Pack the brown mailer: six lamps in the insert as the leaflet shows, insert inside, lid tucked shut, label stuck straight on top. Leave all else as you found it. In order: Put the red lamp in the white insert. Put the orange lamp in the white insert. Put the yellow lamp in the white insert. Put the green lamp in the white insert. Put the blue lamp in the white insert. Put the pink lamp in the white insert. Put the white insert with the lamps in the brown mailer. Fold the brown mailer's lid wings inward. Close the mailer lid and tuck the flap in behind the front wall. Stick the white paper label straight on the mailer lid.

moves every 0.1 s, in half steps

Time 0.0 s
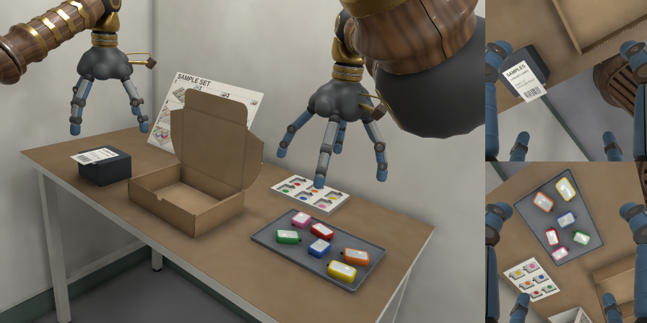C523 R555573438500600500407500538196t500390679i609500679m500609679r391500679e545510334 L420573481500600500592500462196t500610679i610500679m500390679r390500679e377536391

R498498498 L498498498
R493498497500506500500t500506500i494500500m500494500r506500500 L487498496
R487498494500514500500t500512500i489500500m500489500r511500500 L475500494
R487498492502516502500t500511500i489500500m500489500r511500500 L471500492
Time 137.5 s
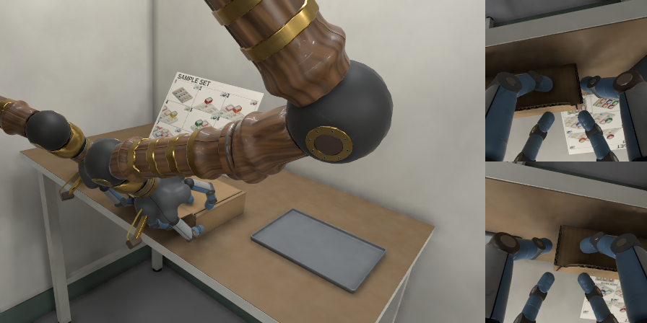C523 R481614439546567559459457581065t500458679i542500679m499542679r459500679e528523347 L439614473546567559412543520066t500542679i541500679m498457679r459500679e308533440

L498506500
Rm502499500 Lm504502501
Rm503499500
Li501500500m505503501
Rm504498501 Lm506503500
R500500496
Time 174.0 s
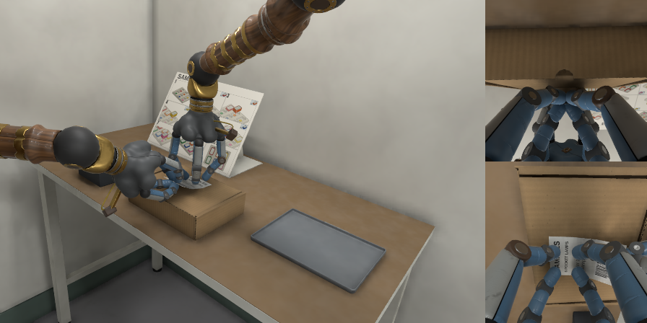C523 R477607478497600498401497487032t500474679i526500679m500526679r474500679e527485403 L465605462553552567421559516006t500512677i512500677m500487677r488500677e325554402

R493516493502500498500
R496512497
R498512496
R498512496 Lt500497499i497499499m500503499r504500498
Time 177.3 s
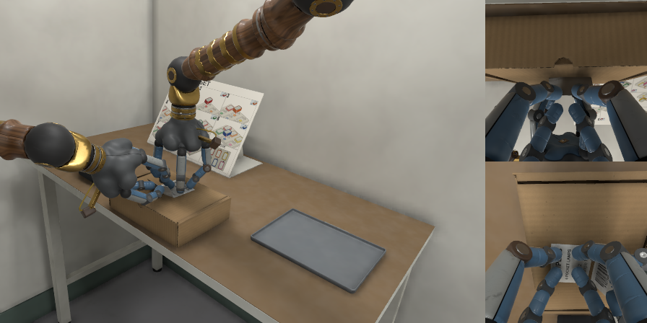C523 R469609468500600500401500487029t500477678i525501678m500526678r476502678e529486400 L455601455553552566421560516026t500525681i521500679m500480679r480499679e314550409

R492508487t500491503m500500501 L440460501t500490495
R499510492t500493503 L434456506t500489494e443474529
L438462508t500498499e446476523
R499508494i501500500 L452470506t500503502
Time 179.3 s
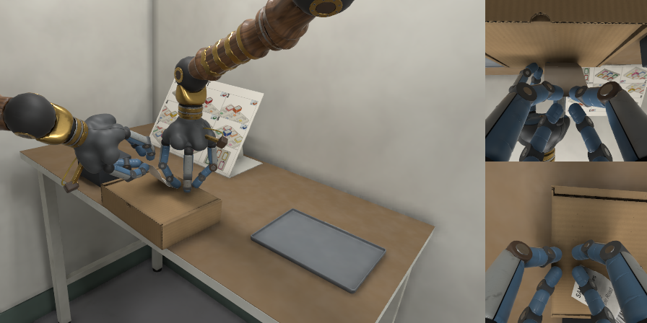C523 R474609471499600500401499487029t500478677i526500678m501526679r477501678e529486400 L447590460553553567421559516021t500520679i520501679m500480679r480499679e306546416

R530510518i500500501m498500500r497499502 L529500508i501499500
R528508517t500496502m498501501r496498502 L529498506
R528508515t500503499r498499501 L527498509
R524508513t500505498i502497502 L523498507
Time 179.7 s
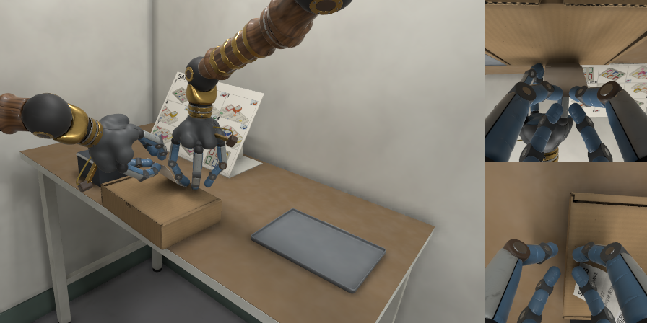C523 R479609475499600500401499487036t500470681i524503678m501526678r474499679e529486400 L454591462553553567421559516021t500520679i521500679m500480679r480499679e313548413

R517510510t500504498i503496502m497500501r500501499 L517498504
R513510506m497500501 L508500501e511506489
Ri504495502
hold
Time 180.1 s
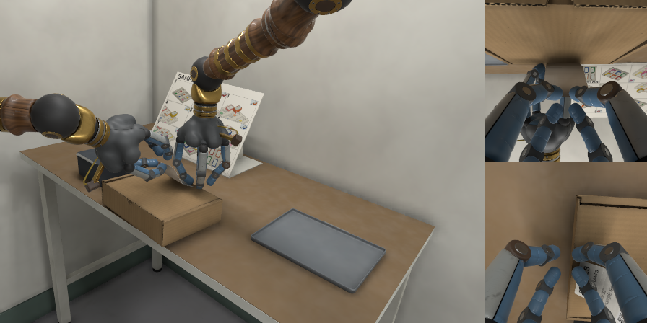C523 R481609477498600499401498487032t500474679i524502678m501526678r474500678e529486400 L456591462553553567421559516021t500520679i521500679m500480679r480499679e315549412

Ri504495502
Ri505495503m497501502 L500498500
Ri505495503m496501502 Li500500501
R506508499i506494503 L500500498
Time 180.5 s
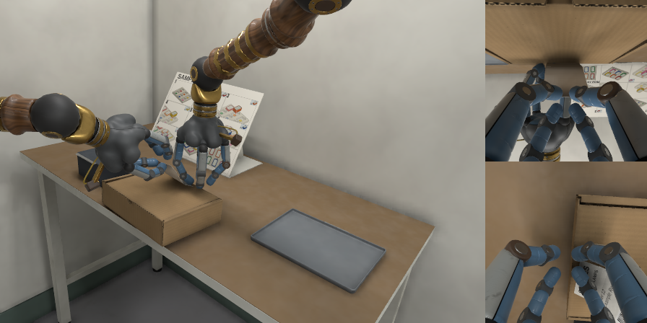C523 R481609477498600499401498487031t500474679i524501678m501525679r474500678e529486400 L456590463553552567421559516021t500520679i521500679m500480679r480499679e315549412

R506506499 L498504496498500500500
R504500500 L493508493498500502500
R504492500i505497502 L491514489496500502500
R500484500 L490518485496498502500i499500499
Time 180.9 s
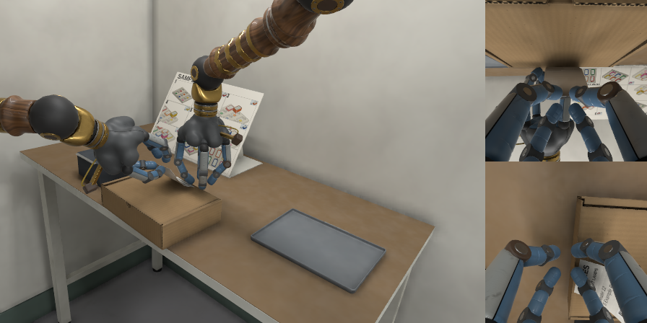C523 R482608477499600500401499487033t500474679i528496680m497526680r474500678e529485400 L455593461552554566420559515021t500520679i521500680m500480679r480499679e314549412

R494478501500502500500i501501500m501500499 L488518483496498502500
R488476501498502502500i498503499m503499499 L488516483494500503500
R484476502496502502500i497504498 L488518483495500505500
R480478504494502503500e488492518 L488520483497498504500i501500500
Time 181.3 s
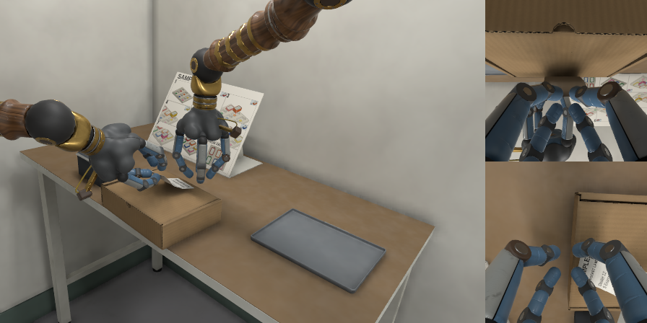C523 R480603477498600498401498488032t500474679i528499680m499526679r474500678e530483401 L453597458551558564419557513021t500520679i520500679m500480679r480499679e313549412

R479480507495504505500i498501499e487492522 L488520485496498502500
R479480509495504505500 L488518485494500503500
R479480507495504505500 L488518483494500503500
R480482502495502505500 L488518483494500503500
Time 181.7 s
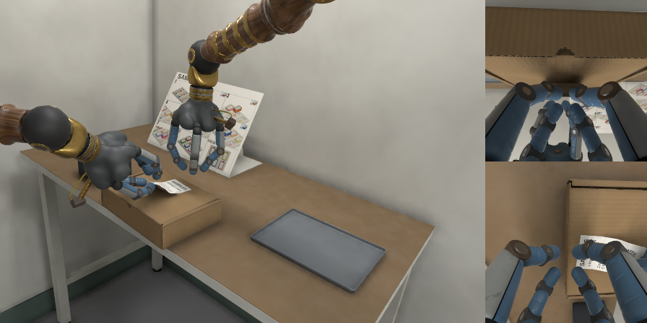C523 R475599479495600494401494491032t500474679i526500679m500526679r474500678e528481404 L451602455549561562418556510021t500520679i521500679m500480679r480499679e312549412

R486488502 L488518485497500504500
R492494501498500502500 L492514487497500504500
L495510489
L495506493
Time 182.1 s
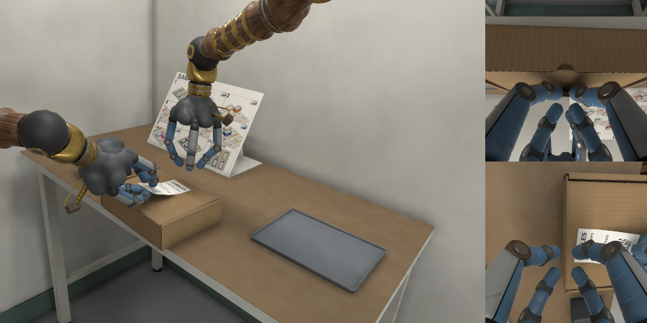C523 R473598479493599492401492492032t500474679i526500679m500526679r474500678e527481405 L449605452547564561416554508021t500520679i521500679m500480679r480499679e312549412

hold
hold
hold
hold
L500498498500498500500
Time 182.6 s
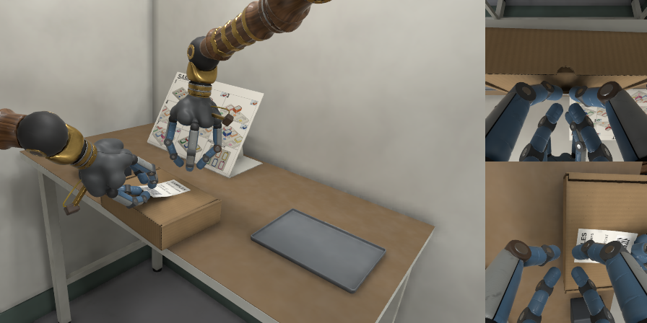C523 R473598479493599492401492492032t500474679i526500679m500526679r474500678e527481405 L449605452547564561416554508021t500520679i521500679m500480679r480499679e312549412

L501498496500496500500
L501498494500494500500
L503500494500494500500
L505500493500494500500
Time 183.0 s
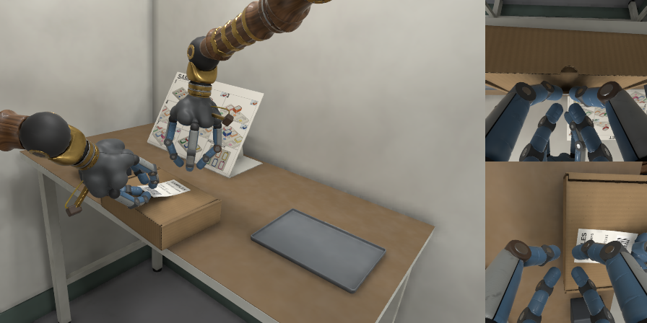C523 R473598479493599492401492492032t500474679i526500679m500526679r474500678e527481405 L450605451545564562416554505021t500520679i521500679m500480679r480499679e314550410

L503498494500494500500
L503498494500494500500
hold
hold
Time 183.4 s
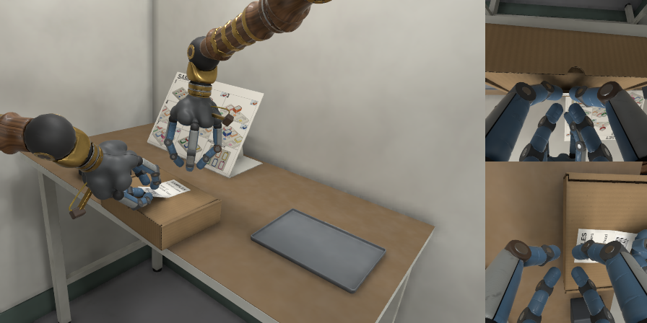C523 R474598479493599492401492492032t500474679i526500679m500526679r474500678e527481405 L451605451542564564416554502021t500520679i521500679m500480679r480499679e317551407

hold
R498498498 L500498498
L502498498
L504498500
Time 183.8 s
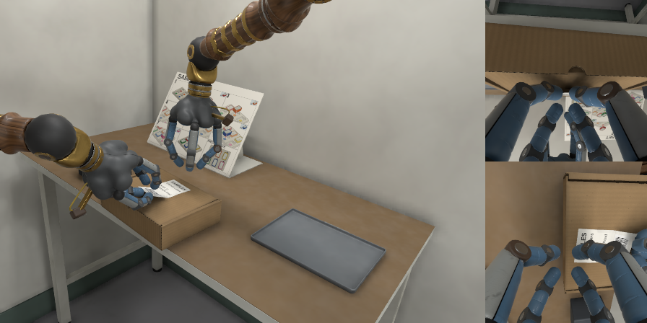C523 R473598479493599492401492492032t500474679i526500679m500526679r474500678e527481404 L451605451542564564416554502021t500520679i521500679m500480679r480499679e317551407

L506500499
L506500497
hold
L500498500
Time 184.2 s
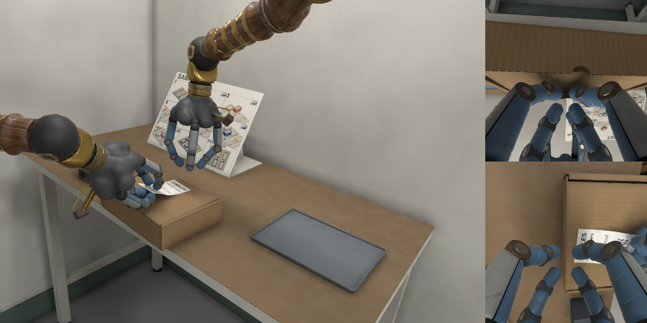C523 R474598479493599492401492492032t500474679i526500679m500526679r474500678e527481404 L452605450542564564416554502021t500520679i521500679m500480679r480499679e318552406

hold
hold
hold
L496498500502502498500e496500497
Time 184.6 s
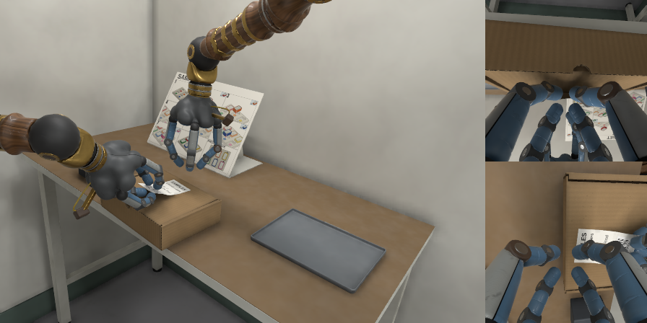C523 R474598479493599492401492492032t500474679i526500679m500526679r474500678e527481404 L452605451542564564416554502021t500520679i521500679m500480679r480499679e319552406

L494498503504504498500
L495498505505506495500
L495498507505508495500
L493498509505508495500
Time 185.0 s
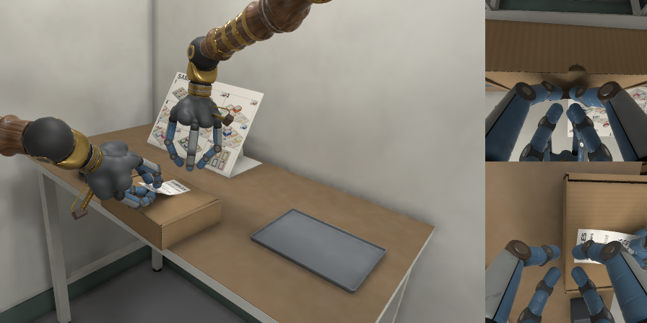C523 R474598479493599492401492492032t500474679i526500679m500526679r474500678e527481404 L452605452547561564417556507021t500520679i521500679m500480679r480499679e315551408

L491498509505508495500
L491498509507508495500
L493498507507508495500
L495500505505508495500
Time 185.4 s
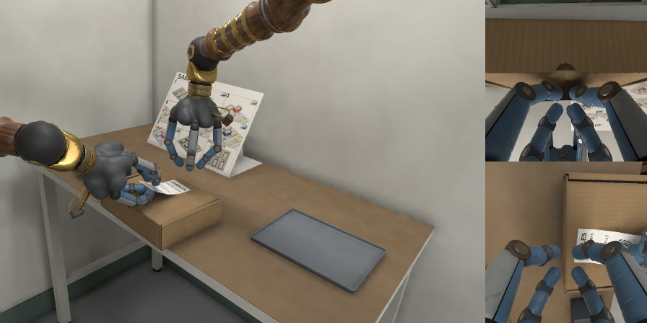C523 R473598479493599492401492492032t500474679i526500679m500526679r474500678e527481404 L451605454552556564420558515021t500520679i521500679m500480679r480499679e311548412

L495500505501506496500
hold
hold
L498498498502500500500
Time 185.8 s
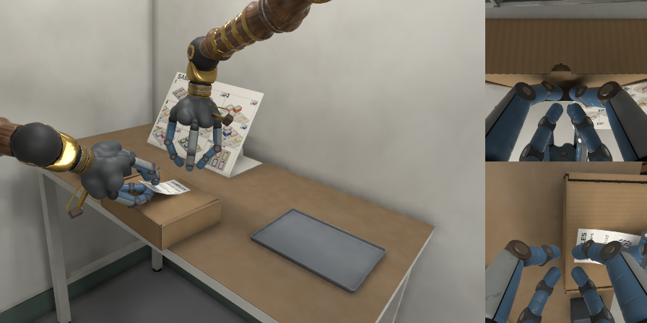C523 R473598479493599492401492492032t500474679i526500679m500526679r474500678e527481404 L450605455555554563421559517021t500520679i521500679m500480679r480499679e309547414

Lt500495500i495500500m500505500r505501500
hold
Lt500495500i495500500m500505500r505500500
Lt500495500i495500500m500506500r506500500
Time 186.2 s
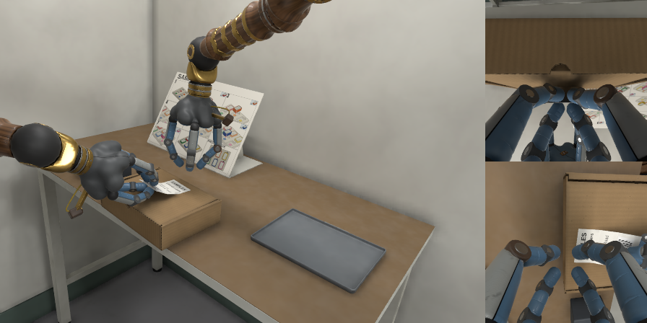C523 R473598479493599492401492492032t500474679i526500679m500526679r474500678e527481404 L450605455555554564421559518012t500516679i517500679m500484679r484500679e309547414

Lt500495500i495500500m500505500r506500500
Lt500495500i495500500m500506500r506500500
Lt500495500i494500500m500506499r502500499
Lt500500499i493500499m500502499
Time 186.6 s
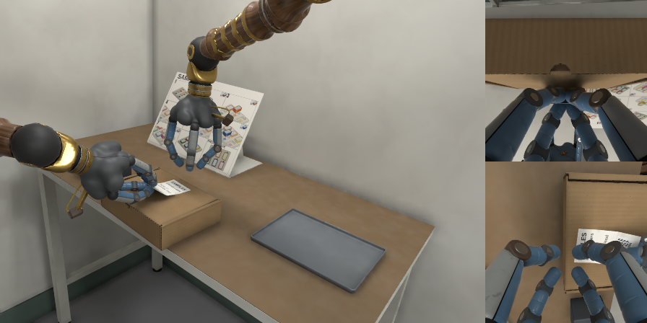C523 R473598479493599492401492492032t500474679i526500679m500526679r474500678e527481404 L450605455555554564421559518005t500512680i514500680m500487680r487500681e309547414

Lt500497498i496500497m500505497r506500497
Lt500494497i492500495m501509495r511500495
Lt500492497i490500494m500511494r513500494
Lm500511494
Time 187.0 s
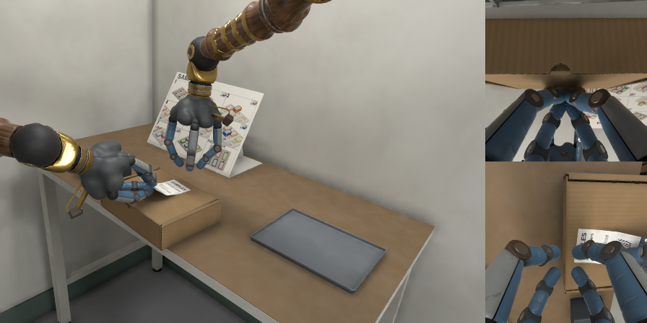C523 R474598479493599492401492492032t500474679i526500679m500526679r474500678e527481404 L450605455555554564421559518003t500511680i513500680m500488680r488499680e309547414

Lt500495497i491500495m500510495r510501495
Li493500496m500508496r508501496
hold
Li493500496
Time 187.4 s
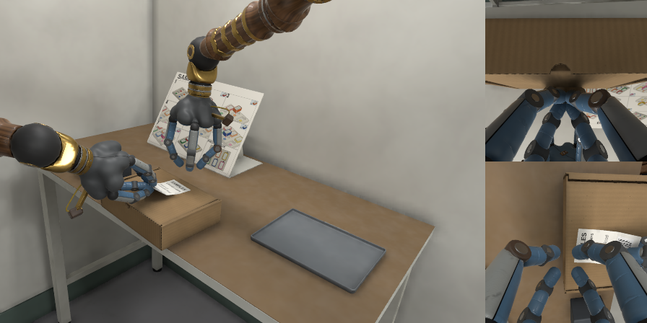C523 R473598479493599492401492492032t500474679i526500679m500526679r474500678e527481404 L450605455555554564421559518003t500511679i512500680m500488680r488500680e309547414

Lm499508496
hold
L500498498500498500500
L501498496500496500500
L503500494500494500500
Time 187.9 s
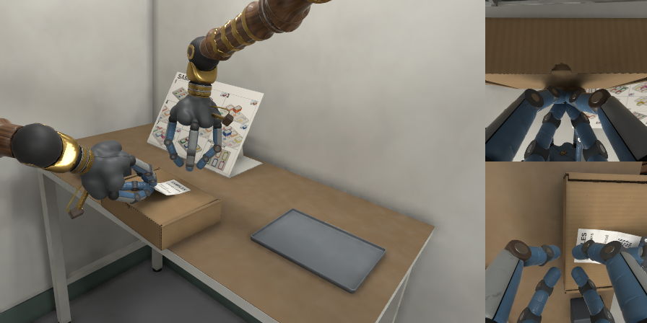C523 R473598479493599492401492492032t500474679i526500679m500526679r474500678e527481404 L450605455554554564421559517003t500511679i512500680m500489680r488500680e310548413

L505500493500494500500
L505498493500494500500i492499496m499508496r509500495
L505498493500494500500t500494497m499509496r510500495
L503498494i491499495m499510495r511500494
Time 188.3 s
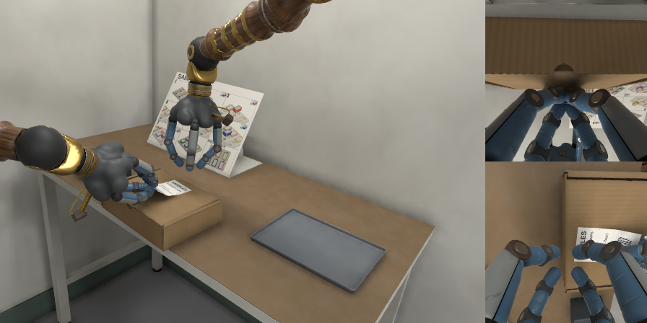C523 R473598479493599492401492492032t500474679i526500679m500526679r474500678e527481405 L451605454551554567420559513002t500511679i512500680m500489680r488500680e313550410

L501498496500498498500t500493496
Lt500494497i492499496m499508496r510500495
Lt500495497i493499496m499507496r509500495
hold
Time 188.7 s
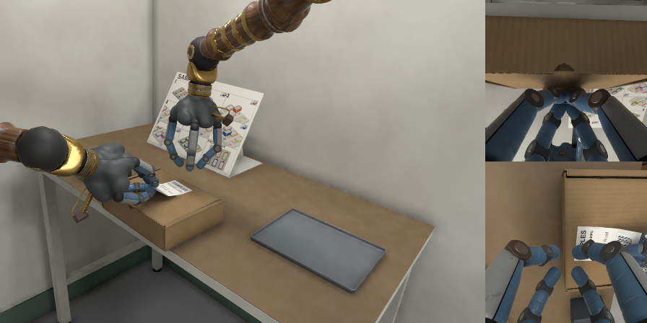C523 R473598479493599492401492492032t500474679i526500679m500526679r474500678e527481404 L452605454551554567421560512002t500511679i512500680m500489680r488500680e313550410

hold
R493504489502502498500 Lt500490494i486499492m499514492r515500491
R485510480502504498500 Lt500484490i477499485m499523485r525500484
R476516469503506496500 Lt500479486i470499479m499530479r531500478
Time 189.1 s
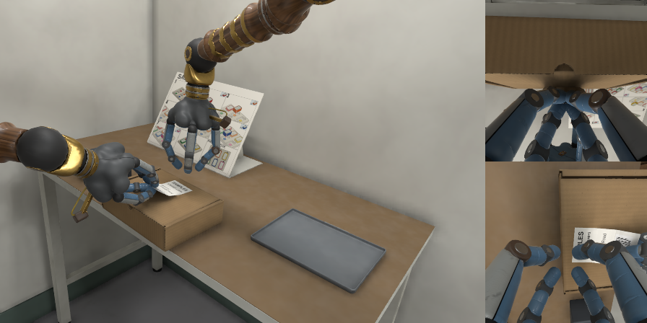C523 R473599478493600493401493493032t500474679i526500679m500526679r474500678e528482404 L452605454551554567421559512002t500511679i512500679m500489680r489500680e313550410

R471522463505506495500
R471526465507504495500e499512494
R476526471505504495500 Lt501479486i469499478m498531478r532501477
R481524478503502496500 Lt501477485i468499477m498533476r534500475
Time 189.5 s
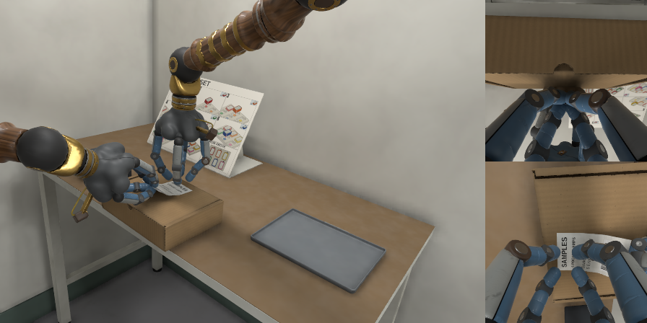C523 R467605470497600498400497497032t500474679i526500679m500526679r474500678e528485402 L452605454551554567421559512000t500510678i511500679m500490679r490500679e313550410

R486522488503500496500 Lt501475483i465499473m498536472r537500471
R493518493 Lt501473481i462499470m498539469r540500468
R498516496502500498500
R500516496 Lt501474481
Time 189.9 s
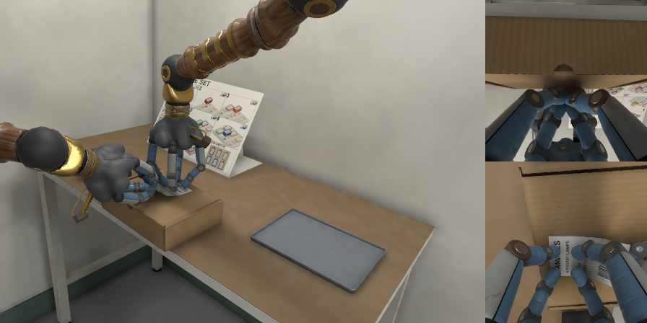C523 R465609469499600499400499497030t500474679i525499678m500524678r474500678e527487402 L452605454551554567421559512000t500509678i511500679m500491679r490500679e313550410

R500516496 Lt500480486i470500478m498530478r531500477
R498516496m501503501 Lt500493496i489500494m499511494r511500494
Ri503501502r500499501 Lt500501500i501500500m500499500r499500500
Rm501504502 Lt500501500i501500500m500499500r499500500
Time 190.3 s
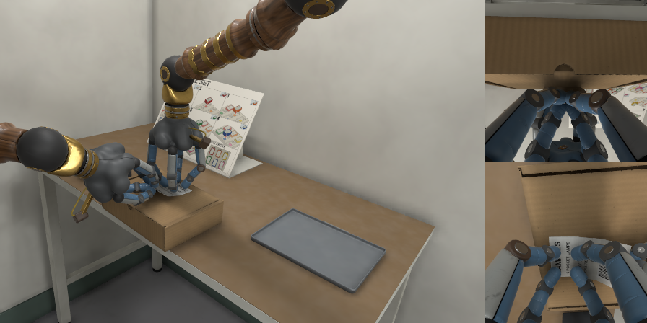C523 R465609469500600500400500497029t500475678i524500678m499524678r474501678e526487402 L452605454551554567421559512001t500510679i511501679m500490680r488500680e313550410

Rt500498501m501504502 Lt500502499i502499499m500498499r499500499
Ri504501502m501505502 Lt500502499i502499499m500498499r499500499
Lt500505499i506499499m500494499r495500499
Ri504501503m501506503 Lt500511500i511498500m500492500r492500499
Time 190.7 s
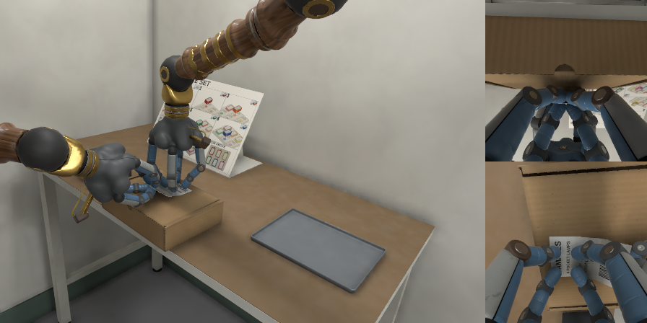C523 R465609469500600500400500497029t500475678i524500678m500524678r475501678e526487402 L452605454551554567421560512007t500513678i513501678m500486679r486500679e314550409

Rt500497502i505501503r499498501 Lt500512501i512498501r493500500
Lt500512502i513497502
Ri506500503m501507503 Lt500511503i513494504
Rt500496502r498498502 L494496497498500502500t500508503i510494503m500502499r502500499
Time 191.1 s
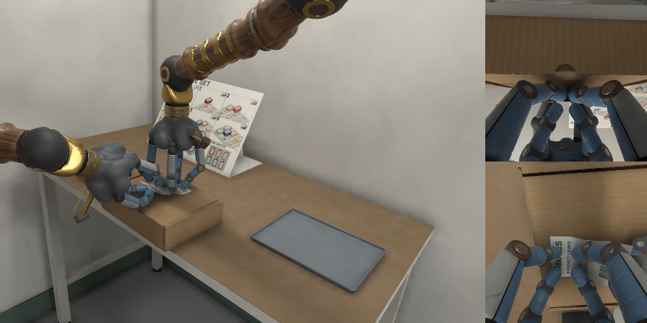C523 R465609469500600500400500497029t500476678i524501678m500524678r476500678e526487402 L452605454551554567421560512019t500519676i517505675m500480679r480500679e314550409

Ri506500504m501507504 L493498495497500504500t500499500i498494500m500510495r509500495
Ri506499504r497498502 L492498497495500505500t500486494i480499491m500520489r520500489
Rt500495503 L489498495493500507500t500477488i468501482m500529481r528500482
Ri507499503m501507503 L491496489493500507500t500478487i470502481m499524483r524500483
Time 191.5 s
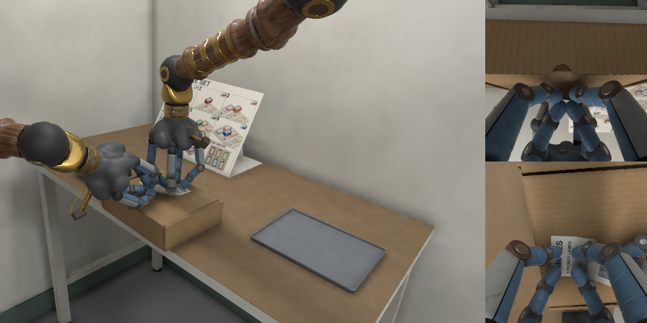C523 R465609469499600500400499497029t500475679i524500679m500524678r476499679e526487402 L451605453549558565419557510006t500519677i518496676m503493672r492503672e313550410

Rt500495502m501508503r496499501 L490496485493502505500t500485491i476505485m497515490r515497490
R500516496502500500500i507499503r496499502 L483496480495500505500t500490494i482506489m497509494r510498494
Rt500494502r495500502 L481496480t500494497i487506493m498505497r506498497
L483496480496500502500t500497498i491506495m498502499r502498499
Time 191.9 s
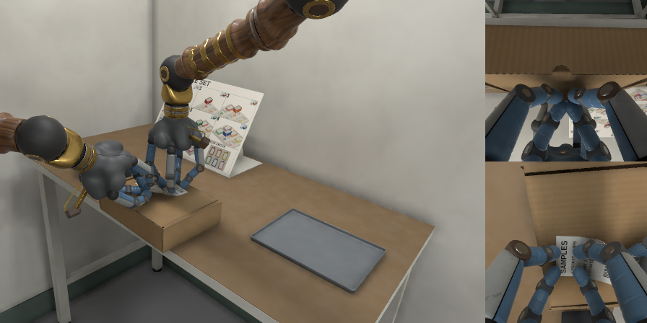C523 R465609469499600500400499497034t500475679i527501680m501528680r475499679e527487402 L449605451548562563417555509005t500517677i518497677m502493673r491502673e312549411

R504516498m499504502 L483496480t500499499i493506496m498499500r500498500
Ri503496502m498502502 L484496482t500501500i496505498m498497502r497498502
Rt500496502i502495501m496501501 L486496486498500502500t500501500i498504498m498495502r496498502
Ri501494501m496500501 Lt500502500i499503499m498495502r495498502
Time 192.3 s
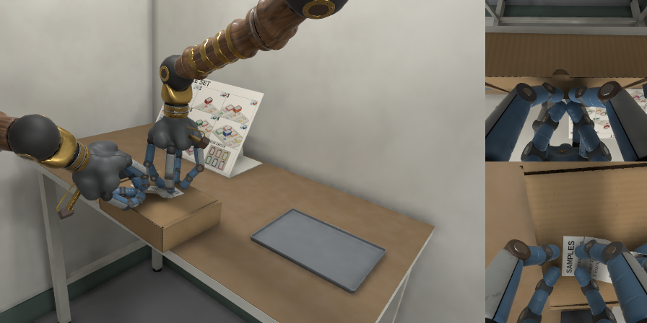C523 R464609469499600500400499497037t500473679i529502680m502530680r474499679e527487402 L447605449547563562417554508011t500519678i518500677m501489675r488501675e310548412

Rm496499501r497500501 L495498491t500501500i501500500m499495502r496499502
Ri500495500m496499500 Li500500499m499498501
Rt500497501i500496500m495498499 Lt500501502i502500502m500493503r494500503
Rr498501500 L499498494
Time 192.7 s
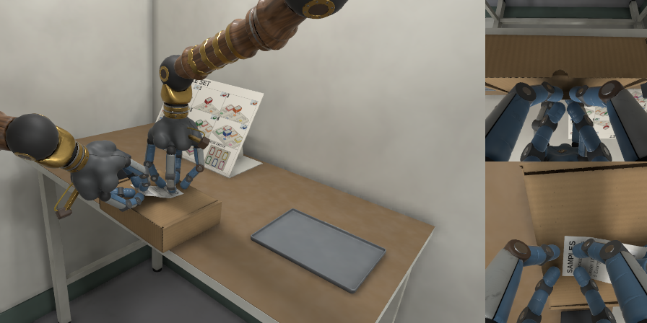C523 R464609469499600500400499497035t500474679i527499680m501528680r473500679e527487402 L446605448547564561416554508017t500521678i520500678m500484677r483500677e310548412

Ri500498500m496498499 L501498494t500500501m500495502
Rt500497502 L503498496i502500501
Rm499498500 L505500495i501500500r499500500
Ri500499500m500498500r499500501 L507500495i500500499
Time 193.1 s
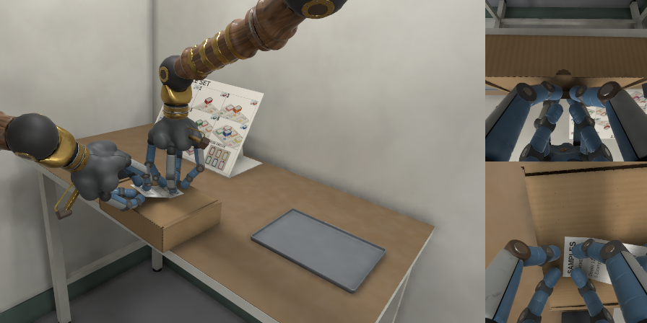C523 R465609469500600500400500497032t500475678i527499679m497527679r473501679e527487402 L447605447547564561416554508022t500521679i521500680m500479679r480500679e311549412

Rm501499500r499499501 L507500495
Ri499499500 L505500495e507506489
Rm502499500 L506500497
Rr500498501 L504498498
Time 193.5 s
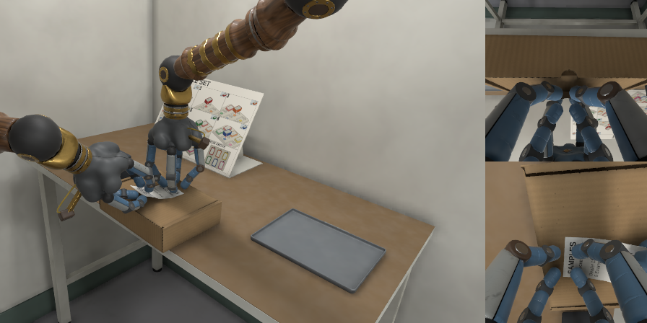C523 R465609469500600501400500497031t500475678i526499679m498526679r473501679e527487402 L449605446547564561416554508022t500521679i521500679m500479679r479500679e312550410

Rt500495503i499500501m503500501 L502498498
hold
Ri500501501
Rm502501500r500497501
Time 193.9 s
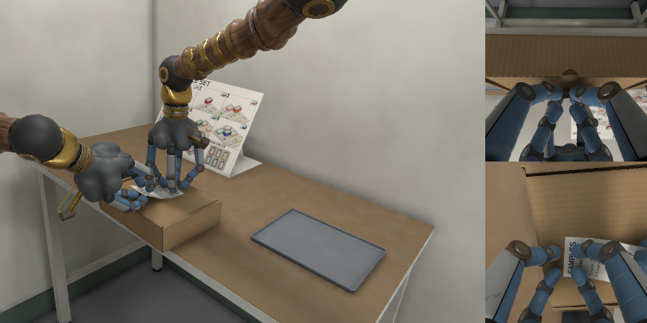C523 R465609469500600501400500497030t500475679i526498679m499525679r473501679e527487402 L449605446547564561416554508022t500521679i521500679m500479679r479500679e313550410

Rt500494502
Ri500502500
Rm500501500r501496501 L500500500
Rm499501500
Ri500502500
hold
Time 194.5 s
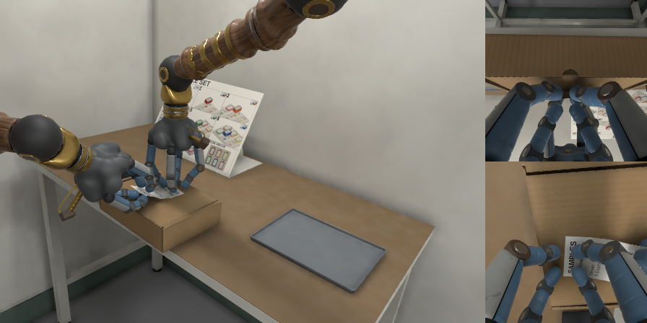C523 R465609469500600501400500497032t500474679i525499679m500526679r475501679e527487402 L449605446547564561416554508022t500521679i521500679m500479679r479500679e313550410

hold
R501514496496500502500i501502501 L498500500
R504514498493500505500 L497500504502502498500
R504514498491500507500r499496500 L495500507505506495500
